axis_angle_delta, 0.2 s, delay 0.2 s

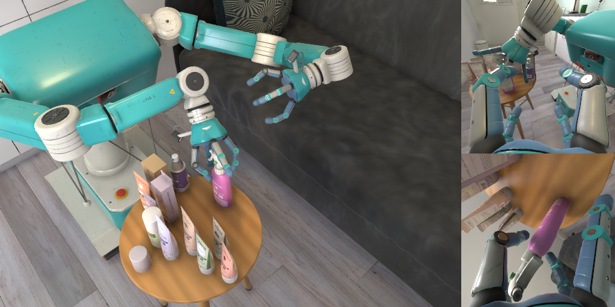R 634 68 683, 63 -19 -75, 28 96 0, 42, tips 0 -28 123, 95 0 110, 0 28 123, -93 0 111. L 565 258 741, -31 -92 -22, -73 8 68, 88, tips 0 51 123, 50 0 123, 0 -51 123, -50 0 123. Camera 1149 -285 1447, -53 40 -75, 64 76 -5

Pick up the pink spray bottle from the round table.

right position: 0.0 0.0 0.0; gripper: 2.7; thumb: 0.0 0.8 0.0; index: 0.2 0.0 -0.1; middle: 0.0 -0.8 0.0; ring: -0.4 0.0 -0.3
left position: 0.0 0.0 0.0; gripper: 8.8; thumb: 0.0 0.0 0.0; index: 0.0 0.0 0.0; middle: 0.0 0.0 0.0; ring: 0.0 0.0 0.0
